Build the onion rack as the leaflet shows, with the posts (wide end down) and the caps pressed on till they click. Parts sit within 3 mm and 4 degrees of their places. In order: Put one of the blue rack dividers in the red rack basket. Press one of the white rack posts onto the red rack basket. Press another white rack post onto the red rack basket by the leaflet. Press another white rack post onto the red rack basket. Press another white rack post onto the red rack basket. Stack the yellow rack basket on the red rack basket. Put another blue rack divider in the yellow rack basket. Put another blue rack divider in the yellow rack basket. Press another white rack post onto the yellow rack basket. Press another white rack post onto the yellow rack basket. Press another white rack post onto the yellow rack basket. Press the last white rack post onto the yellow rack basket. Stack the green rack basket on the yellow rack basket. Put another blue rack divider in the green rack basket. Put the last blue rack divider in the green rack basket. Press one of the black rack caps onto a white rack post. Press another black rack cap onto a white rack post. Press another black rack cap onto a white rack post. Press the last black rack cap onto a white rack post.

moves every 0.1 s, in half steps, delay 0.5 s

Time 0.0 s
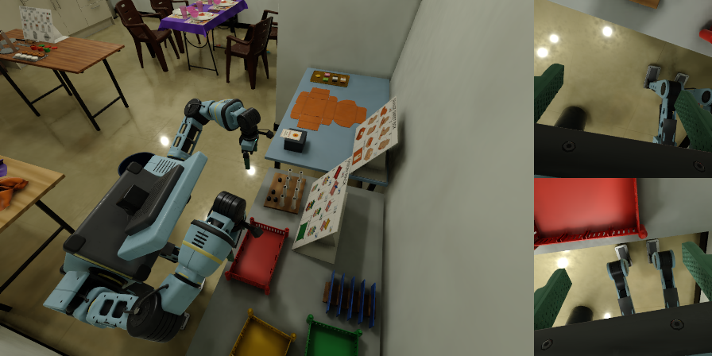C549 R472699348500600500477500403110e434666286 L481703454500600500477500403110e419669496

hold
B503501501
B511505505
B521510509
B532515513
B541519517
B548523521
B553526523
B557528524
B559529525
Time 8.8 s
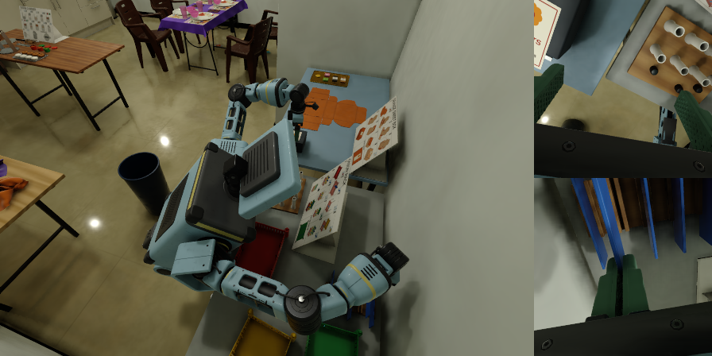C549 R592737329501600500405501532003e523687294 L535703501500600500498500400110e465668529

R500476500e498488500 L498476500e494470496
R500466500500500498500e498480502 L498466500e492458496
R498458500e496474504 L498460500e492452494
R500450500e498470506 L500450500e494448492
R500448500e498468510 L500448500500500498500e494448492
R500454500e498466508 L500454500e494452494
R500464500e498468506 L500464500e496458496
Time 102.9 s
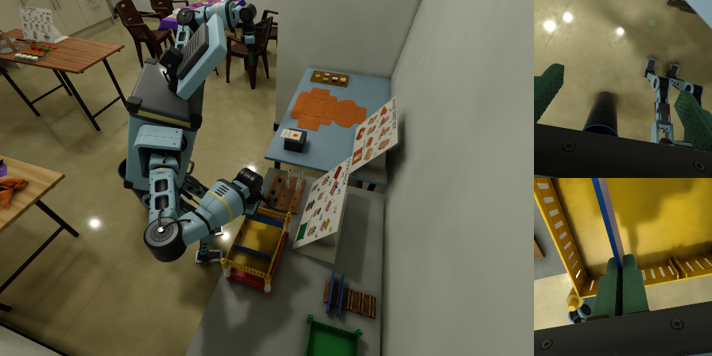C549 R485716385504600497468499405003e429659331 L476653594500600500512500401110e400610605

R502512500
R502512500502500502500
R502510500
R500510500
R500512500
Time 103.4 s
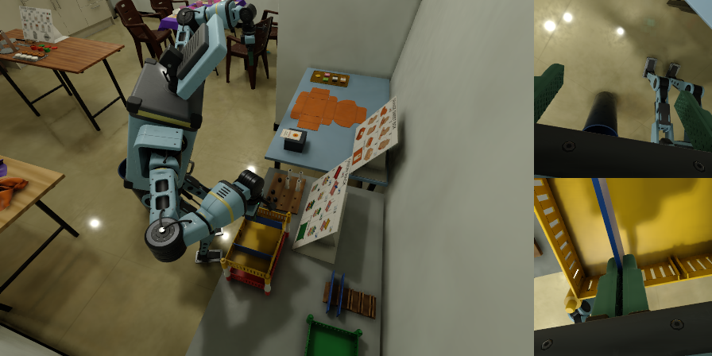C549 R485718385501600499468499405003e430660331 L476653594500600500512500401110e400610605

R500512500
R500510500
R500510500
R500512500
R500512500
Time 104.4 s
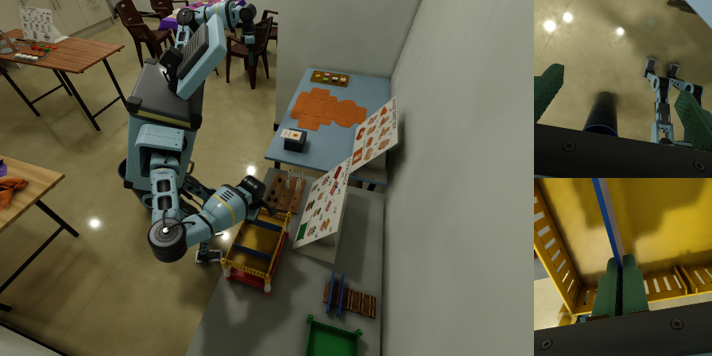C549 R485724385500600500468500405003e431661332 L476653594500600500512500401110e400610605

hold
hold
R500502500500500500519
hold
hold
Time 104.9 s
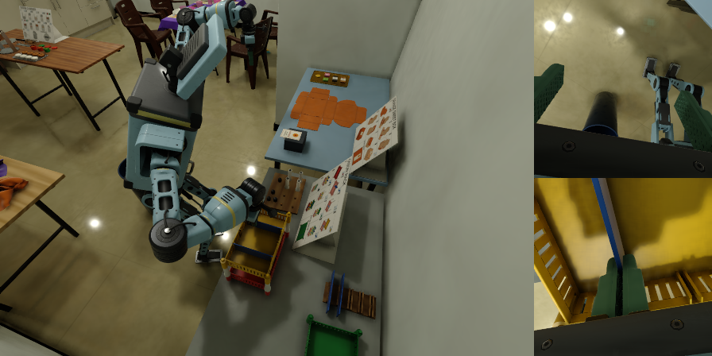C549 R485727384500600500468500405003e431661332 L476653594500600500512500401110e400610605

R500500500
R500496500
R500474500500498500500
R502446502500498500513
R514436526500492500500
R529444553500486500518
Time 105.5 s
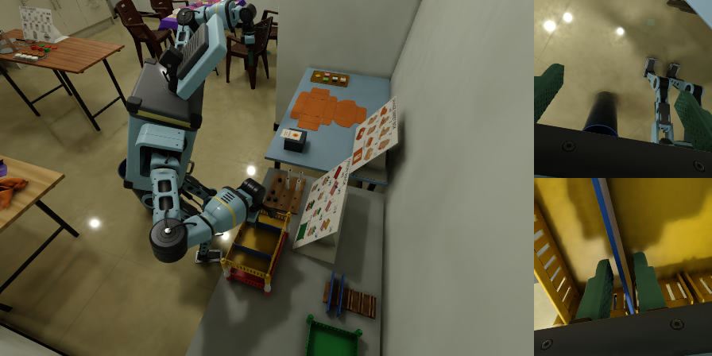C549 R485727384500600500468500405022e431661332 L476653594500600500512500401110e400610605

R540470575500482502500
R546498586500482502500e599516543
R547518590500482500500e596520551
R545528590500482498500e589522556
R543534589500482500500e584524561
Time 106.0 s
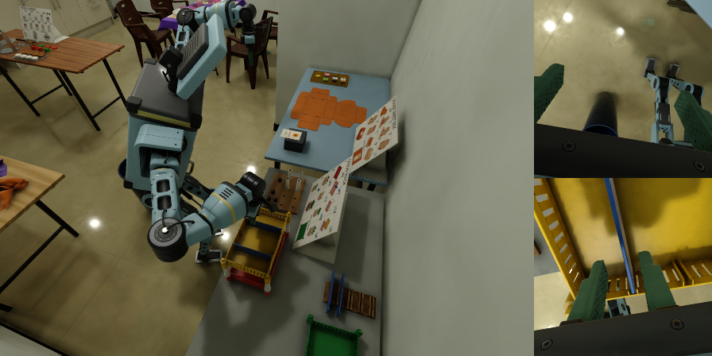C549 R487717388500600500472500404041e437661333 L476652594500600500512500401110e400610605

R546534588500482500500
R545534590502480498500
R544534587502482498500
R544534585500482498500
R546534586500482498500
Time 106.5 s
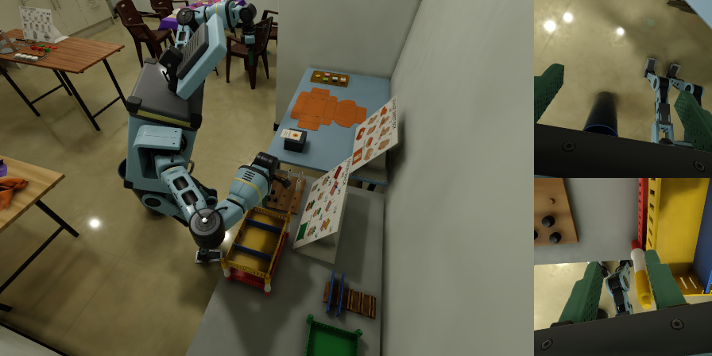C549 R499719412499600499489499401042e462667348 L476653594500600500512500401110e400610605

R546534588500480498500
R544532587500482500500
R544534587502482500500
R544538585502482498500
R534538568500484498500
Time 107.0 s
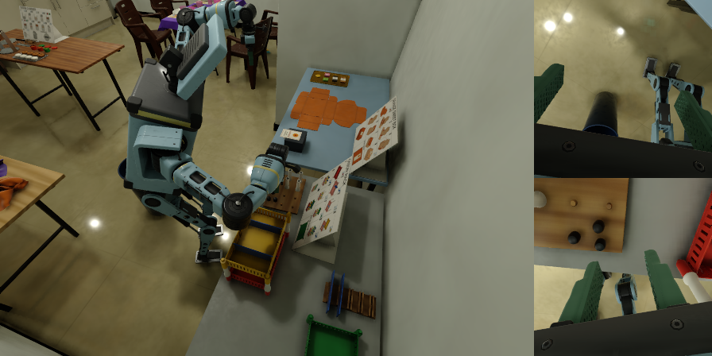C549 R511728436500600499506499400042e479674370 L476653594500600500512500401110e400610605

R525538548500488498500
R515530524500494498500
R507522509
R502512500
hold
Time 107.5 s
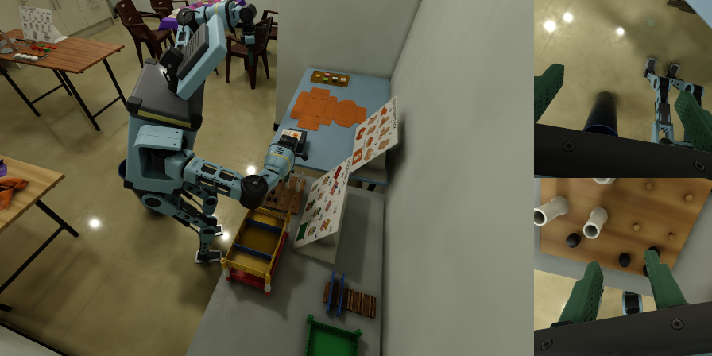C549 R522737459499600500523500403042e487679394 L476653594500600500512500401110e400610605

hold
R500518500
R502538500502498498500
R500548498
R500548498
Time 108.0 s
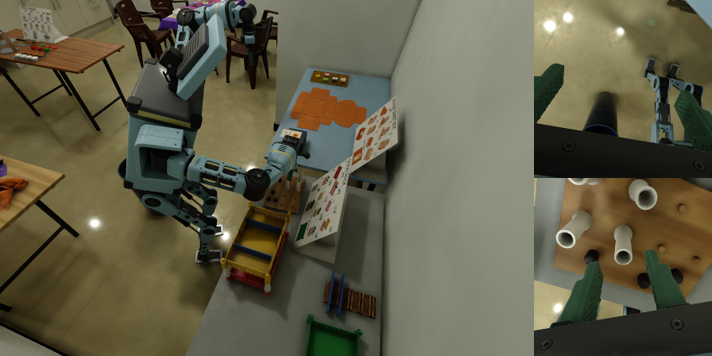C549 R525744464500600500527500404042e487681398 L476653594500600500512500401110e400610605

R500536500
R500522500
R500510500
hold
hold
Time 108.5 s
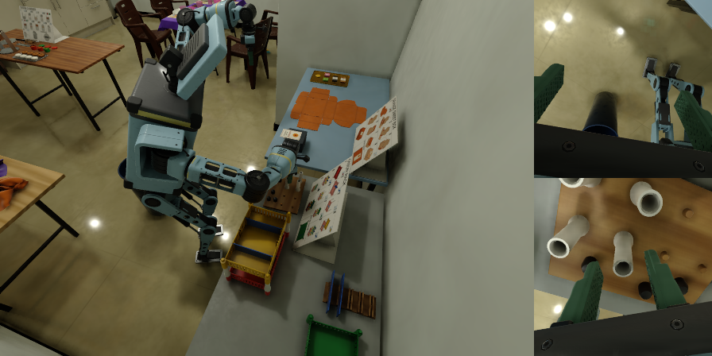C549 R525751464500600501528500404042e486685399 L476653594500600500512500401110e400610605

R500500500500500500460
R500500500500500500460
R500500500500500500460
hold
hold
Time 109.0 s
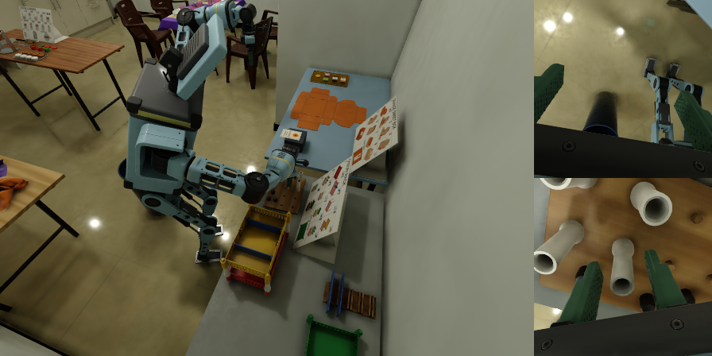C549 R525756464501600501528500404042e486687399 L476653594500600500512500401110e400610605

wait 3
R497470493500502500500
R492442485500506500500
R481428465500508500500
R470432443500510502500
R464434430500510502500
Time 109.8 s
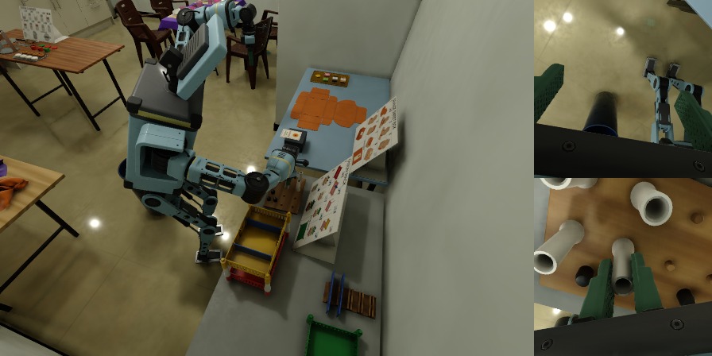C549 R525756464501600501528500404018e486687399 L476653594500600500512500401110e400610605

R459438425500510502500
R457442423500512502500
R459444421500512502500
R459444421500512502500
R459444421500512502500
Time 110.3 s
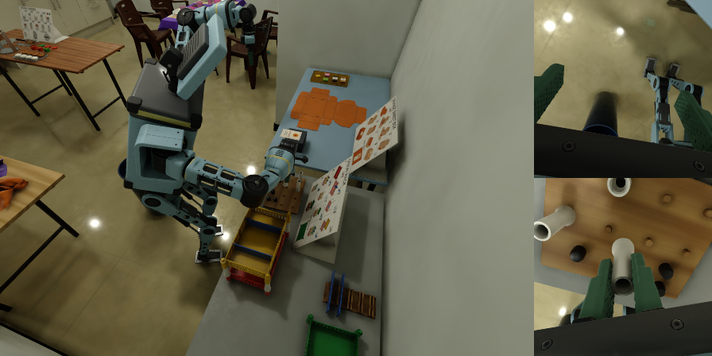C549 R520740455501600501522501402018e484679384 L476653594500600500512500401110e400610605

R457444421498512502500e450462430
R457444421498510502500
R459446419500510502500
R464450416500512502500
R468454412500512500500
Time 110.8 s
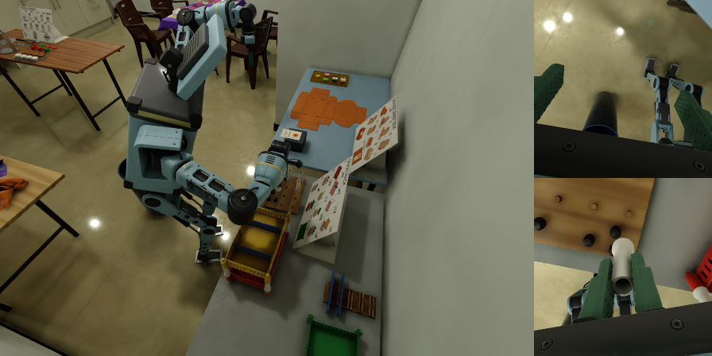C549 R510724434501600501511501401018e474671362 L476653594500600500512500401110e400610605

R471458407500512500500
R478464404500512500500
R482470400500512502500
R489478399498512502500
R493484398498510500500
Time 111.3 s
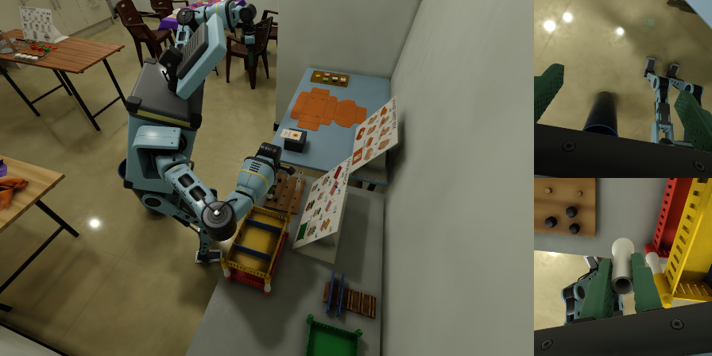C549 R499710411501600500500500400018e457663344 L476653594500600500512500401110e400610605

R497490396500510500500
R503494395500512500500
R505498396498512500500
R507500396498512500500
R507500396498512500500
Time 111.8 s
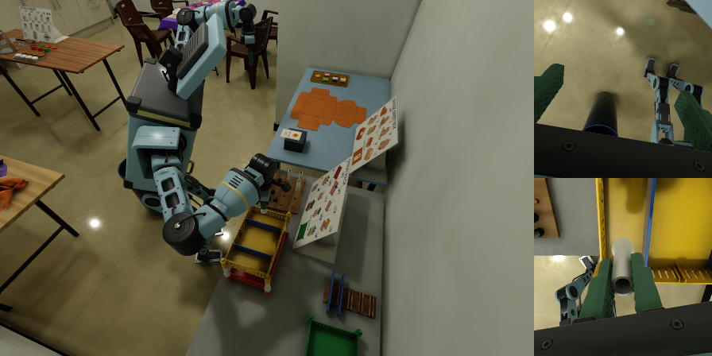C549 R495702385501600500489500401018e436658333 L476653594500600500512500401110e400610605

R507500396498510500500
R507502396498510500500
R507504398498512500500
R504512418498510500500
R503520442498506500500
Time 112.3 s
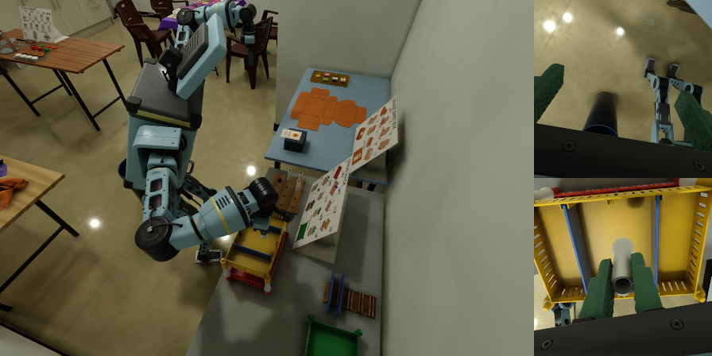C549 R496701356500600501479501402018e424656330 L476653594500600500512500401110e400610605

R502522470498504500500
R501518490
R502510498
hold
hold
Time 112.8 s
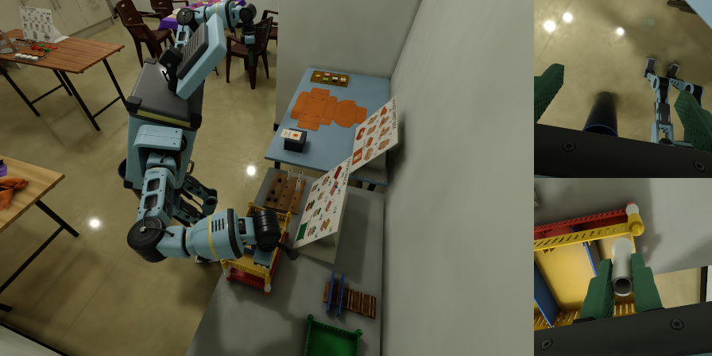C549 R498702331500600500470500405018e422656330 L476653594500600500512500401110e400610605

R500500502
hold
R498504502502500500500
R498508502
R500510502
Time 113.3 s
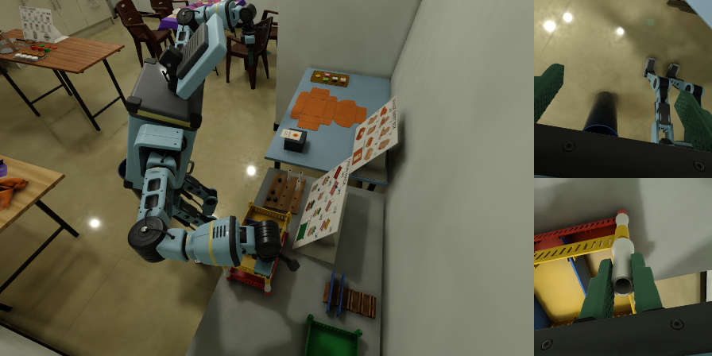C549 R499705328501600499468500405018e422656330 L476653594500600500512500401110e400610605

R500510502
R500510500
R500512500
R500512500
R500512500
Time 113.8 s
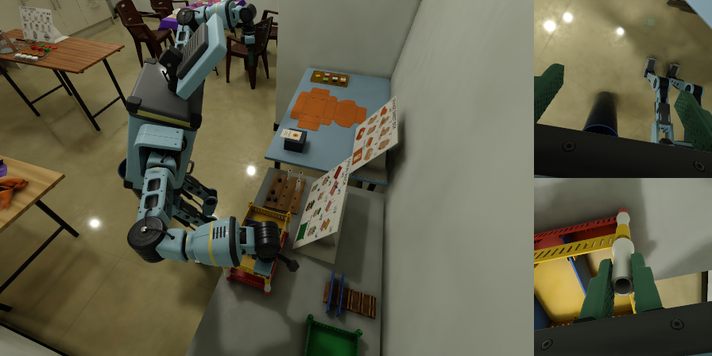C549 R498707329500600500468500405018e421656330 L476653594500600500512500401110e400610605

R500512500
R500512500
R500512500
R500518500
R500522500
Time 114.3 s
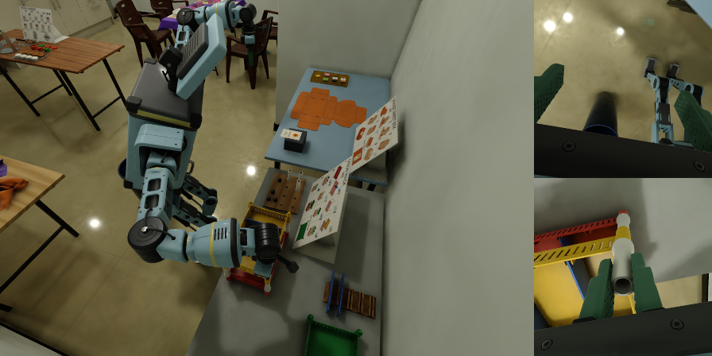C549 R498710329500600500469500405018e421656330 L476653594500600500512500401110e400610605

R502502498500500500500
R500500500
hold
hold
hold
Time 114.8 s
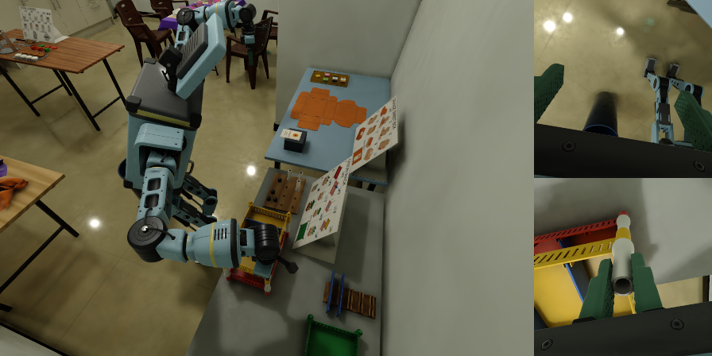C549 R498711329501600500468500405018e421656330 L476653594500600500512500401110e400610605

hold
R500500500500498500516
hold
hold
hold
hold
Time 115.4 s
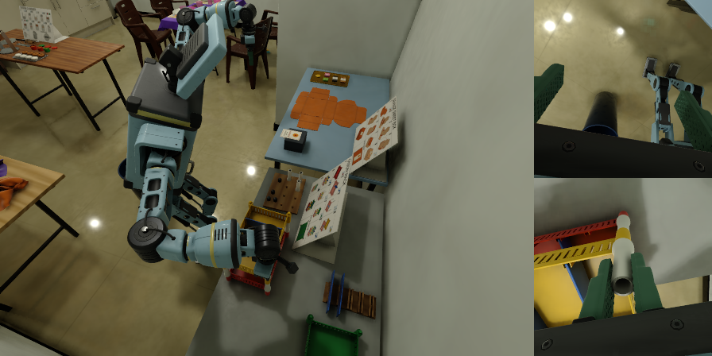C549 R498711329501600500468500405018e421656330 L476653594500600500512500401110e400610605

R500478500
R500448502502500500505
R506430517502498500500
R513426538500494500503
R523450564500490500500
R530482585500488502500
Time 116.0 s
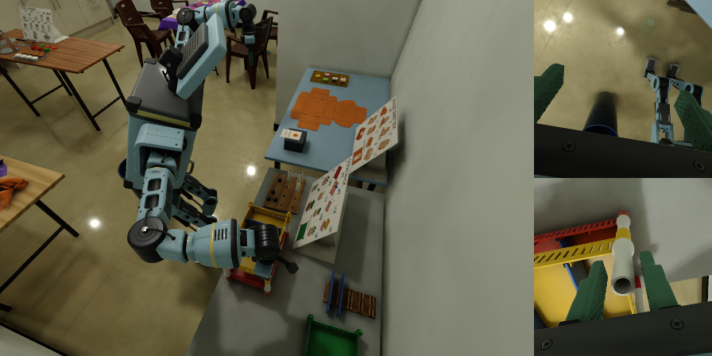C549 R498710329501600500469500405034e421656330 L476653594500600500512500401110e400610605

R532508596500488502500
R532520596500488500500
R530528595500488500500
R530530595502488500500
R530532595502488500500e552516520
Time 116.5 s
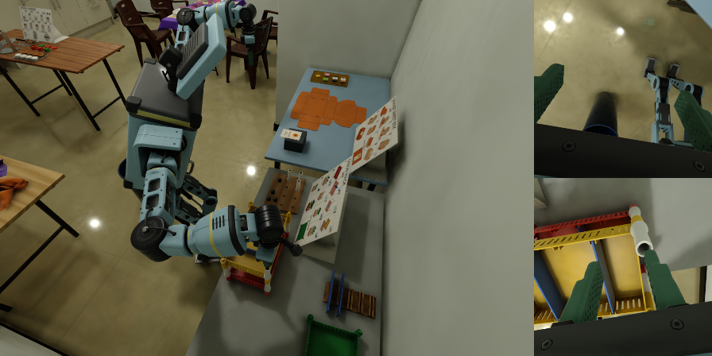C549 R501695339501600501474501403042e428657331 L476653594500600500512500401110e400610605

R530532595500488500500e557514525
R531530593500488500500
R530530595502488500500
R530532595502488500500
R531532593500488500500
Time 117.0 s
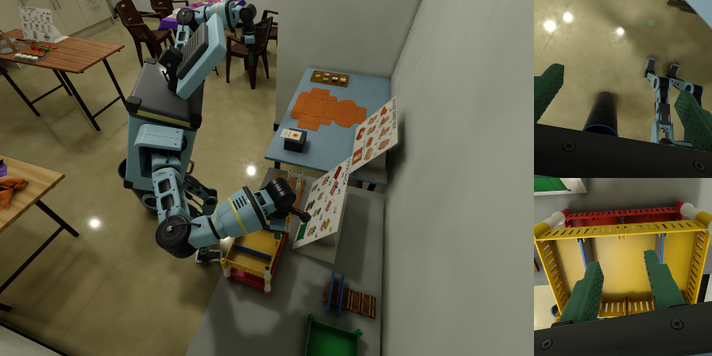C549 R510701365500600500485501401042e442661336 L476653594500600500512500401110e400610605

R531532593500488500500
R531530593500488498500
R530530595500488498500
R530530595500488500500
R531532593500488500500
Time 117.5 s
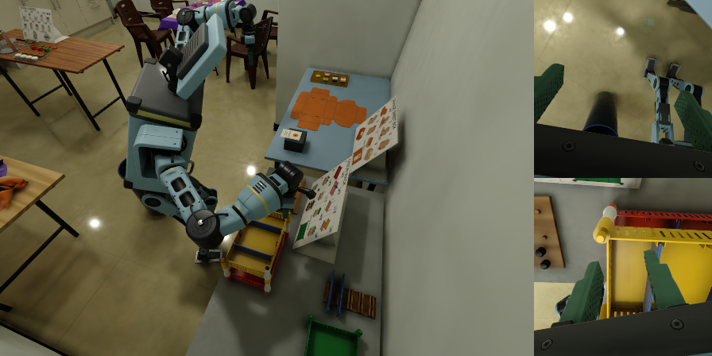C549 R518709391500600501497501400042e459667346 L476653594500600500512500401110e400610605

R531532593500488500500
R529530593500488500500e546510573
R530530595500488498500
R531534593500488498500
R529540591502488500500
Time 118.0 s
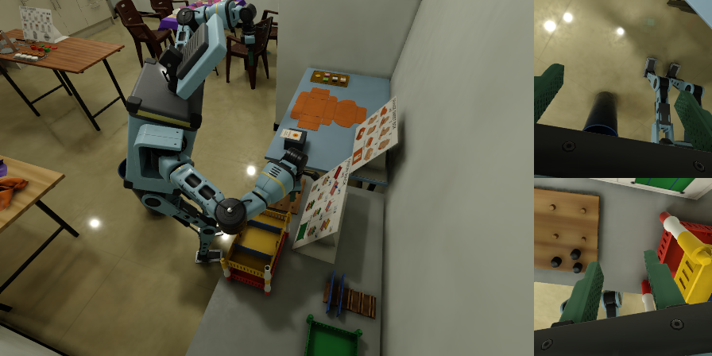C549 R526718417500600500508500400042e475673364 L476653594500600500512500401110e400610605

R528546587500488500500
R526552581500488498500
R521556564500490498500
R512552540500494498500
R505540519500496498500
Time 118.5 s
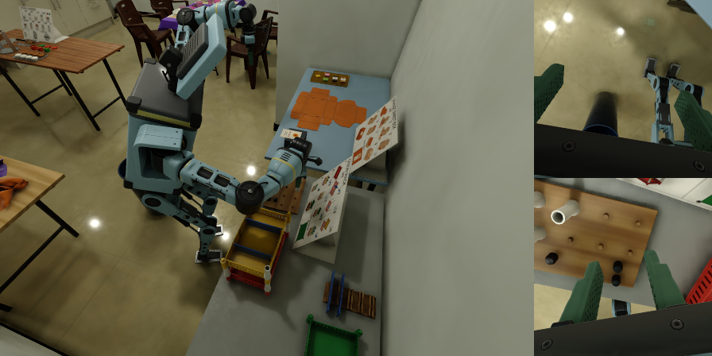C549 R533727443500600500519500402042e485677386 L476653594500600500512500401110e400610605

R503526507
R502514500
R500506500
hold
hold
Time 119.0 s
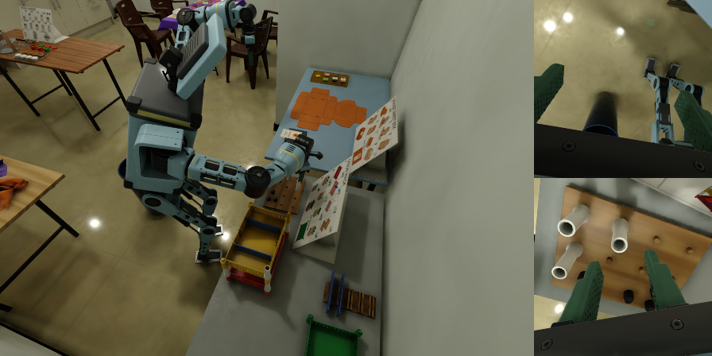C549 R538740460500600500528500404042e488682403 L476653594500600500512500401110e400610605

R502518498
R505538497
R503550496
R502550498
R500538500
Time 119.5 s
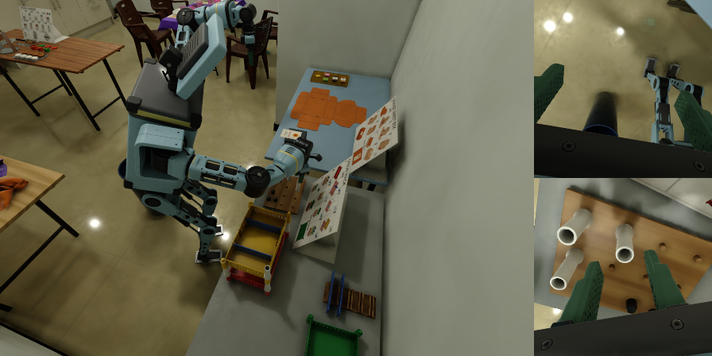C549 R539743460500600500528500404042e487683403 L476653594500600500512500401110e400610605

R500522500
hold
R500502500
R500500502500500500460
R500500500500500500460
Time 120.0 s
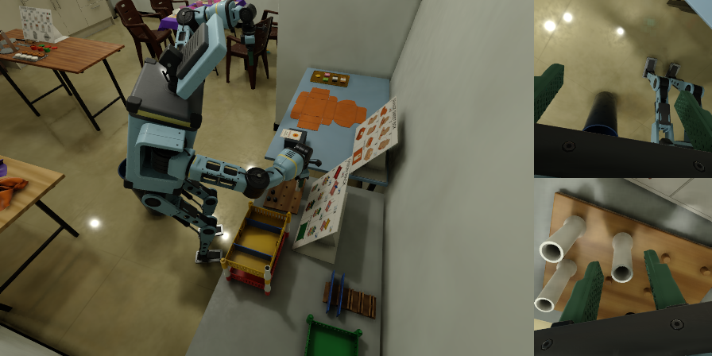C549 R539754460500600500528500404042e486687405 L476653594500600500512500401110e400610605

R500502500500500500464
hold
hold
hold
hold
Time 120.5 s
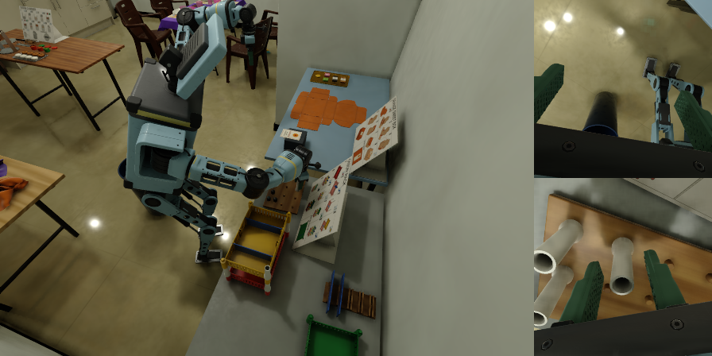C549 R539756460500600500528500404029e486688406 L476653594500600500512500401110e400610605

hold
R499472496
R496444485
R491428462
R482430441
R478434428
R477442422
R478444418
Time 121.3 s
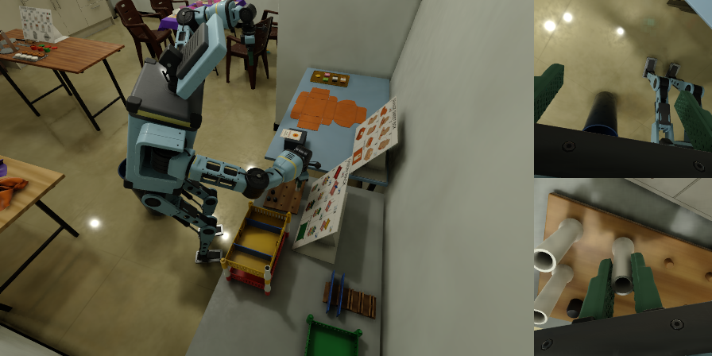C549 R539752459501600500528500404018e487685403 L476653594500600500512500401110e400610605

R476446418
R476446418
R476444418
R476446420
R477446420
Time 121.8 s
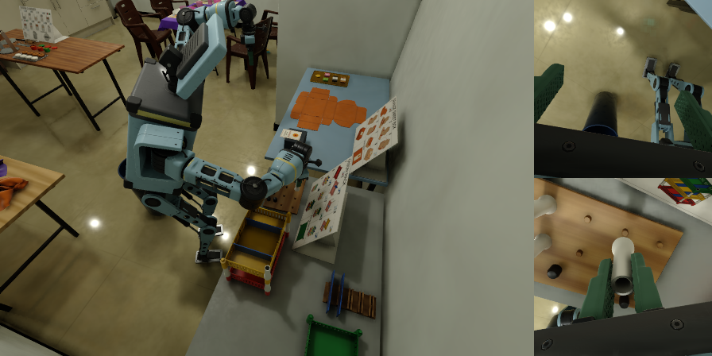C549 R534734442501600500528500404018e483678381 L476653594500600500512500401110e400610605

R477444420500500502500
R477446420
R476446418
R477450420
R480466432
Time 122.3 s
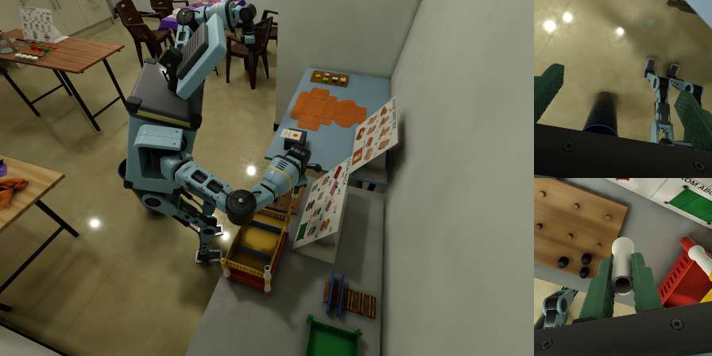C549 R528719419501600500528500404018e474671362 L476653594500600500512500401110e400610605

R483486449
R492502471
R498510488
R500510498
hold
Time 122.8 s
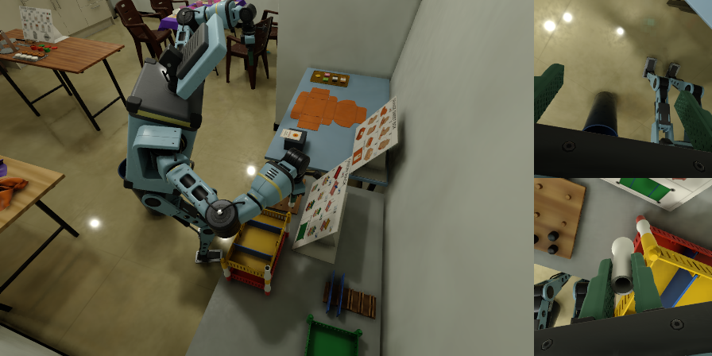C549 R522705397500600500528500404018e462665349 L476653594500600500512500401110e400610605

hold
hold
hold
R498502498500502500500
R498506498
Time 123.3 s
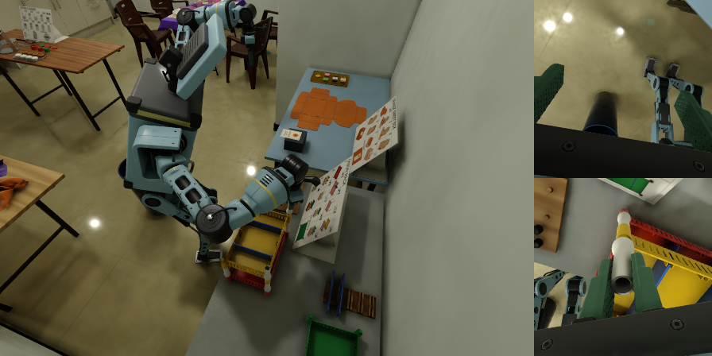C549 R521706392500600500528500404018e460665347 L476653594500600500512500401110e400610605

R498510500
R498512500500500498500
R500510500
R500510500
R500512500
R500512500
R500512500
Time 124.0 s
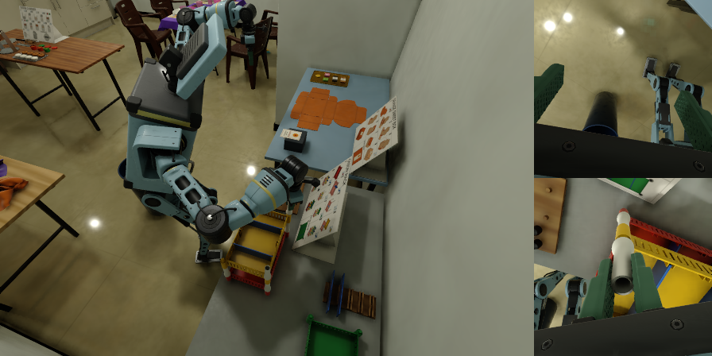C549 R520707392500600500527500404018e459665346 L476653594500600500512500401110e400610605

R500512500
R500514500
R500518500
R500524500
R500526500
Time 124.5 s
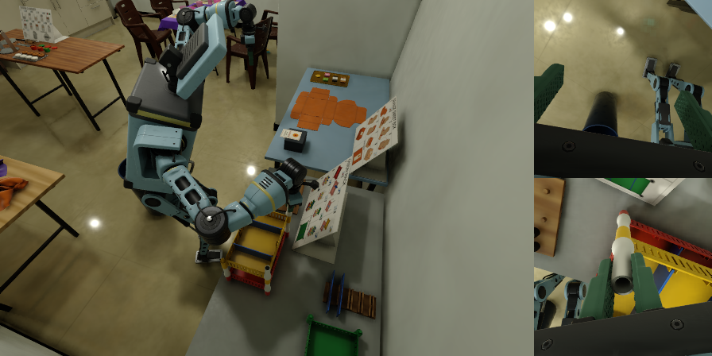C549 R520710392501600500527500404018e459666346 L476653594500600500512500401110e400610605

R502502498
R500502500
R500502500
hold
hold
